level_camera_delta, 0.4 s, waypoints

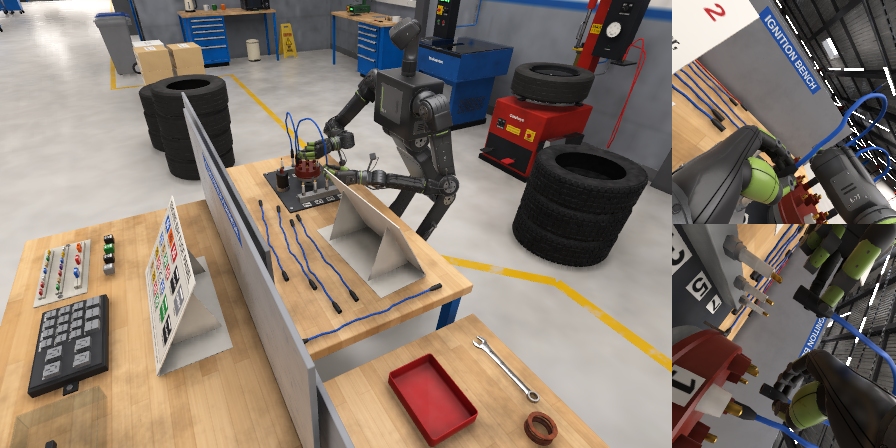R -156 695 1475, -99 9 13, -14 -7 -99, 9, tips 15 33 124, 24 57 126, 7 57 125, -10 43 56, -22 42 51. L -36 731 1405, -73 -2 68, 68 3 73, 10, tips 16 -34 124, 24 -58 125, 7 -59 125, -10 -43 56, -22 -42 51. Base. Camera 1708, 0 59 81, 100 0 0

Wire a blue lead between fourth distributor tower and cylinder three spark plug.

R501517502501500500491t501519493i498490496m499492496r500500500l500500500 L498512498499500500490t502480493i498510496m498509496r500500500l500500500 B500500500
